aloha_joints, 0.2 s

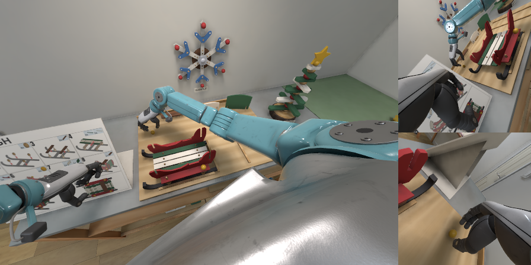R joints 55 11 -38 56 56 -62 -52, 614 -95 71, 16 -6 -99, 39 92 0, 36, tips 15 21 125, 24 72 126, 7 72 125. L joints 69 61 -79 130 57 -55 28, 398 157 166, 0 -1 -100, -70 71 0, 27, tips 16 -18 107, 16 -76 108, 6 -43 74. Torso joints 365. Base. Head -35 52. Camera 111 -43 594, 51 -35 -79, -57 -82 0
[1.205, 1.066, -1.380, 2.270, 0.993, -0.957, 0.492, 0.28, 0.016, -0.018, 0.107, 0.016, -0.076, 0.108, 0.006, -0.043, 0.074, 0.953, 0.192, -0.669, 0.974, 0.977, -1.081, -0.899, 0.37, 0.015, 0.021, 0.125, 0.024, 0.072, 0.126, 0.007, 0.072, 0.125, 0.365, 0.000, 0.000, 0.000, -0.608, 0.907]

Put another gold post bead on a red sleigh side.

[1.205, 1.066, -1.380, 2.270, 0.992, -0.958, 0.493, 0.28, 0.016, -0.018, 0.107, 0.016, -0.077, 0.108, 0.006, -0.043, 0.074, 0.970, 0.161, -0.672, 0.891, 0.976, -1.051, -0.932, 0.37, 0.015, 0.021, 0.125, 0.024, 0.072, 0.126, 0.006, 0.072, 0.125, 0.365, 0.000, 0.000, 0.000, -0.607, 0.907]
